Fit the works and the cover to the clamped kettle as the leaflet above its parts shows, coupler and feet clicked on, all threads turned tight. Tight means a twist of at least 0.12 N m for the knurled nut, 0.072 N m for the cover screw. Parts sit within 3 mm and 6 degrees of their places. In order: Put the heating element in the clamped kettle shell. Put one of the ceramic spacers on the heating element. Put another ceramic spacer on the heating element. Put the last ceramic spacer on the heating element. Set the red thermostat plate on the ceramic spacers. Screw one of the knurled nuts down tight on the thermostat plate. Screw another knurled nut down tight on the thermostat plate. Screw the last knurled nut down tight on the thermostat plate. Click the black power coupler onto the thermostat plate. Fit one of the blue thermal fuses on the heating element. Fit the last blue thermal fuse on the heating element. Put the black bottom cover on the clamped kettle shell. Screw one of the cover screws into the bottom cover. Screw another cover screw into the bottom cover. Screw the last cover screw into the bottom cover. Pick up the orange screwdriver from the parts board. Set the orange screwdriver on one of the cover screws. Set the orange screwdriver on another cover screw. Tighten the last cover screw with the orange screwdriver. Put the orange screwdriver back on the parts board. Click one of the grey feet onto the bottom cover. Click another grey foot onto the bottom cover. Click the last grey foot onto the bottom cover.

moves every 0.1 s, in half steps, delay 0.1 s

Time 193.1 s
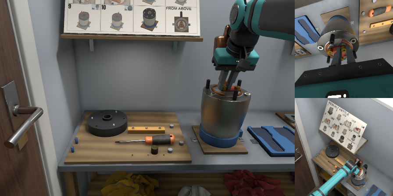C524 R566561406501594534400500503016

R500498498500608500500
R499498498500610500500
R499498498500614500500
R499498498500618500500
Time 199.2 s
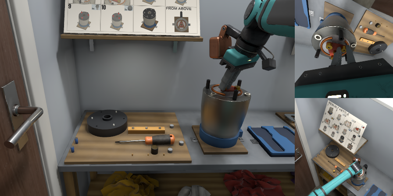C524 R566561406483594529414500449016

R498498499500604500500
R498498499500604500500
R498498500500604500500
R498498500502606500500
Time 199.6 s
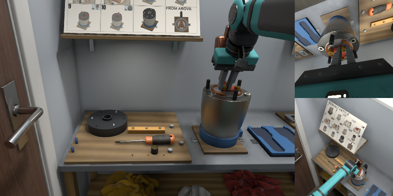C524 R566561406503594534400500507016

R500498498502608500500
R499498498502610499500
R499498498500616500500
R499498498500622500500
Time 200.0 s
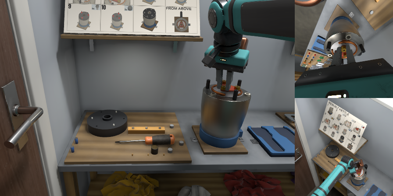C524 R566561406522594526424500565016

R499498499500630500500
R498498499500622500500
R500498500500596500500
R500498498500562500510
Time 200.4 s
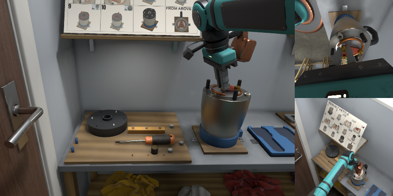C524 R566561406534594505485500599016

R500498498500530500507
hold
hold
R500498498500484500500
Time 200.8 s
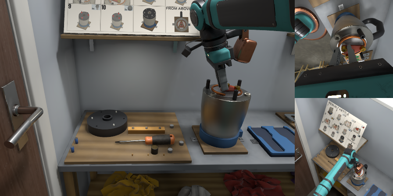C524 R565561406534594498504500600023

R500498498500442500500
R500498498500402500500
R500496498500376500500
R500496498502370500500
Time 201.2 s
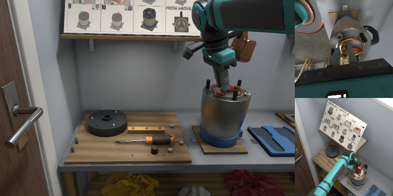C524 R566561406532594509471501596023

R501498498502374501500
R499498497503378499500
R499498499503384500500
R499496498503390500500
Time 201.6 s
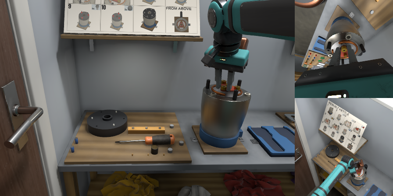C524 R566561406518594528415501552023

R500496500503394501500
R499498498502394499500
R500498500502394500500
R500498498500392500500
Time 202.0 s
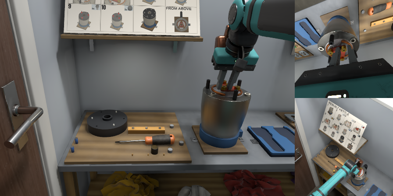C524 R566561406498594534400500493023

R500498500500392500500
R498498499500388500500
R498500499500384500500
R500498500500378500500
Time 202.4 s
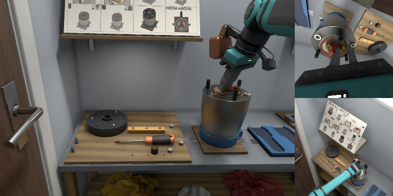C524 R565561406478594526423500436023

R500498500500372500500
R500498500500368500500
R499500498498364501500
R500500498498362500500
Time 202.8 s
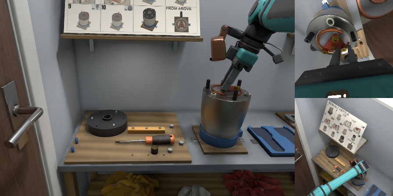C524 R565561406467594506486501401023

R500498498498362500500
R500498498498364500500
R500498496498380499500
R499498497498404499500
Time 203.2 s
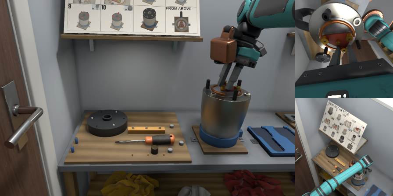C524 R566561406472594480560501420023

R500498497499438499500
hold
hold
hold
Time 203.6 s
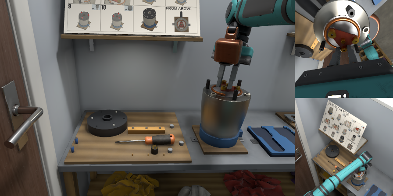C524 R566561406482594471584500446023

hold
R499498498500500500485
hold
hold
hold
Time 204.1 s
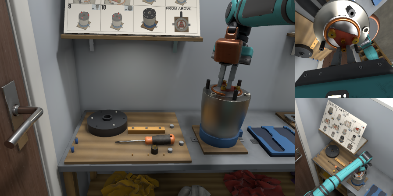C524 R566561406482594471584500446016

R499498498500522500500
R499498498500564500500
R499498498500608500500
R499498498503632500500
R498498499500640500500
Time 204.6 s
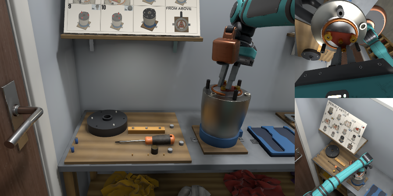C524 R566561406474594477566500425016

R499498497500642500500
R499498497500642500500
R498498498500640500500
R498498498500634500500
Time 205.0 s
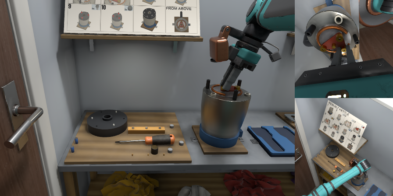C524 R566561406466594503491500400016

R498498499501626502500
R499498498501620502500
R499498498501614502500
R499498499500610500500
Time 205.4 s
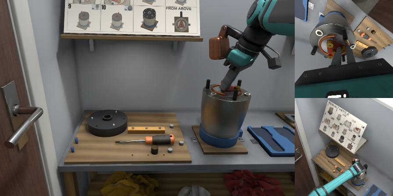C524 R566561406477594525425500433016

R498498499500606500500
R498498499500606500500
R498498499502606501500
R498498498502608500500
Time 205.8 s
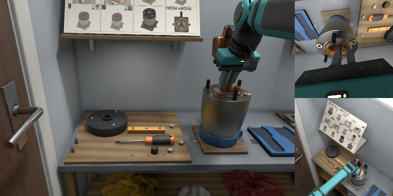C524 R566561406497594533401500489016

R498498498502610500500
R500496498500610500500
R500496500501594502500
R500498500501570502500
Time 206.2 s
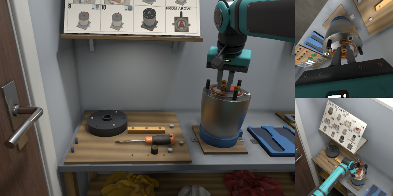C524 R565561406517594530413500549017

R500498500500540500500
hold
hold
hold
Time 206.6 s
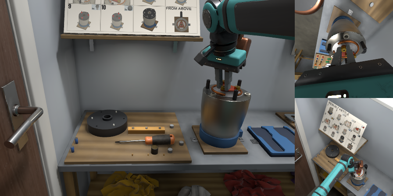C524 R566561406525594523432500574016

R499498499500528500500
R499498499500552500500
R498498499500554500500
hold
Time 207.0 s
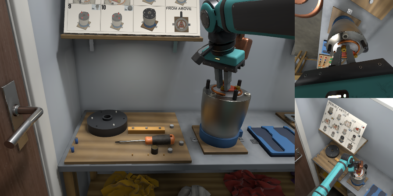C524 R566561406528594520441500581016

hold
hold
hold
R499498497500504500510
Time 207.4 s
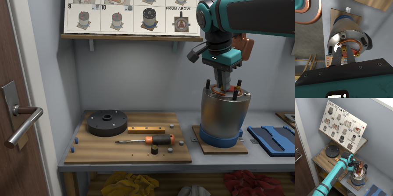C524 R566561406530594516452500588016

R499498497500504500507
hold
hold
hold
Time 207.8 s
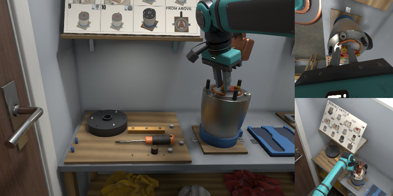C524 R565561406530594515454501589023

hold
R501488498
R498480499
R491472495502498501500
R482472491499496502500
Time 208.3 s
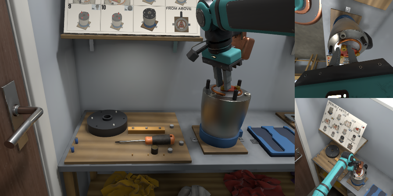C524 R566560406530594515454500589023

R465488484497494505500
R450508478495490509500
R430536474494488511500
R416556467492484514514
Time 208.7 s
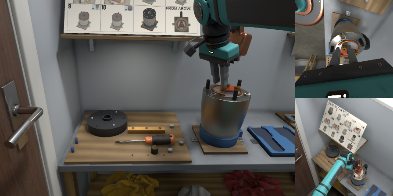C524 R561558404528595515451500587023

R404574462491484516500
R397584461490482517500
R394590462489480517500
R394594464489480517500
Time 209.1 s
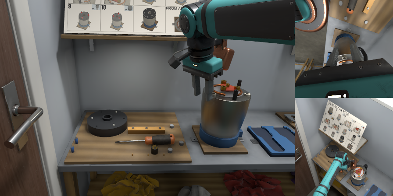C524 R546568399519597513444500583037

R394596465487480518500
R397596466487480517500
R400596467486482517500
R407592470487482515500
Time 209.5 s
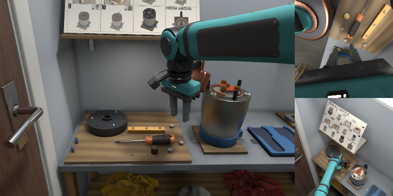C524 R529584394509599508434500576037

R421584474489486512500
R439572480492488509500
R459552484496492507500
R475534491497496506500
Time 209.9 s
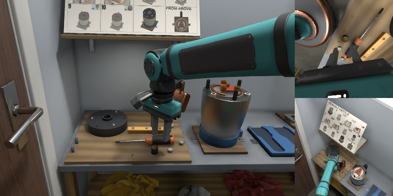C524 R515599389503600502428501569037

R489516494
R494506497
hold
hold
